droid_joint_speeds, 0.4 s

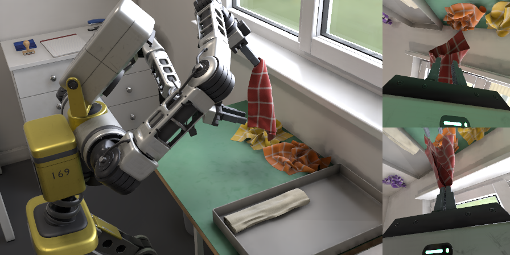R joints 129 9 -91 71 -94 102 -101, 523 -53 382, 57 -23 -79, 37 93 0, 2. L joints 112 21 -111 122 25 -65 105, 488 -43 199, 85 -40 -34, 42 91 0, 26. Torso joints 296. Base. Camera -143 -1078 875, 35 79 -50, 90 -43 -5

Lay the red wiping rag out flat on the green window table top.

[0.00, 0.00, 0.00, 0.00, 0.00, 0.00, 0.00, 1.00, -0.05, -0.02, -0.01, 0.01, -0.06, -0.04, 0.03, 0.76, 0.000, 0.000, 0.000, 0.000]
